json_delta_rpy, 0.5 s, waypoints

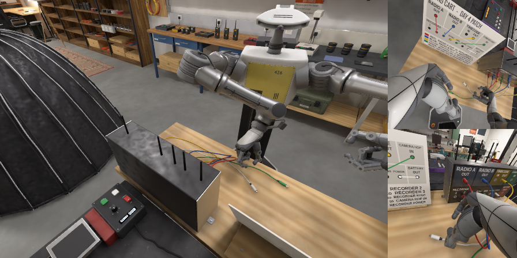R 558 5 971, 31 28 -91, 63 -78 -3, 13, tips 16 30 122, 18 71 123, 7 47 80, -11 44 71. L 590 243 1184, -45 -75 -49, -64 -11 76, 13, tips 16 -30 122, 18 -72 124, 6 -46 80, -11 -43 71. Base. Camera 1086 -18 1576, -71 -29 -64, -36 93 -3

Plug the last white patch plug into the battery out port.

{"right": {"position": {"x": 7.3, "y": 18.0, "z": -67.8}, "rotation": {"roll": -1.1, "pitch": -0.9, "yaw": 6.3}, "thumb": {"thumb_x": 0.2, "thumb_y": 0.1, "thumb_z": -0.1}, "index": {"index_x": 0.7, "index_y": -0.9, "index_z": 0.0}, "middle": {"middle_x": 0.0, "middle_y": 0.1, "middle_z": 0.2}, "ring": {"ring_x": 0.0, "ring_y": 0.0, "ring_z": 0.1}}, "left": {"position": {"x": -0.3, "y": 0.5, "z": 0.1}, "rotation": {"roll": 0.1, "pitch": 0.0, "yaw": 0.0}, "thumb": {"thumb_x": 0.1, "thumb_y": 0.0, "thumb_z": -0.4}, "index": {"index_x": 0.0, "index_y": 0.3, "index_z": -0.3}, "middle": {"middle_x": -0.1, "middle_y": -0.4, "middle_z": -0.1}, "ring": {"ring_x": 0.0, "ring_y": -0.1, "ring_z": -0.3}}}
